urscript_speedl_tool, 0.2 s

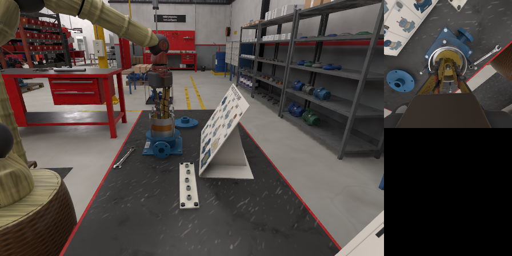R -128 276 882, 0 100 0, -71 0 -71, 20. Camera 435, 0 36 93, 100 -1 0

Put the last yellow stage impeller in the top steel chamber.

speedl(in_tool([0.001, 0.004, 0.000, -0.02, 0.00, 0.00]), a=5)
rq_move(193)
